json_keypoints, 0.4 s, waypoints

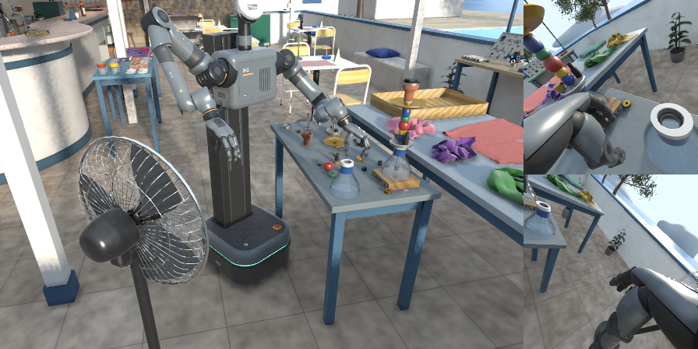R 353 -362 933, 0 0 -100, 100 0 0, 96, tips 17 -13 122, 29 106 123, 6 107 125, -18 107 121. L 589 153 843, 6 -11 -99, -84 -55 1, 47, tips 17 -14 123, 26 -78 125, 6 -78 124, -13 -40 67. Base. Camera 1396 -1137 1492, -66 60 -45, 68 73 -1
{"right": {"points": [353.0, -362.0, 1053.1, 294.9, -361.9, 933.1, 410.9, -361.9, 933.0], "thumb": [16.8, -12.7, 121.9], "index": [29.1, 106.0, 123.5], "middle": [5.6, 107.0, 124.6], "ring": [-18.0, 106.8, 121.1]}, "left": {"points": [581.0, 166.7, 962.1, 560.6, 134.8, 843.4, 616.6, 171.4, 842.8], "thumb": [17.1, -14.4, 123.5], "index": [26.4, -77.8, 124.6], "middle": [5.6, -77.7, 124.4], "ring": [-13.1, -40.2, 66.8]}, "base": [0.0, 0.0, 0.000]}

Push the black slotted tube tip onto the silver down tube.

{"right": {"points": [353.0, -362.1, 1053.0, 295.0, -362.1, 933.0, 411.0, -362.1, 933.0]}, "left": {"points": [562.1, 259.6, 928.5, 552.2, 227.4, 809.7, 590.4, 272.3, 808.9], "thumb": [17.0, -22.0, 123.4], "index": [26.3, -73.0, 124.5], "middle": [5.6, -73.7, 123.8], "ring": [-13.1, -40.2, 65.7]}}
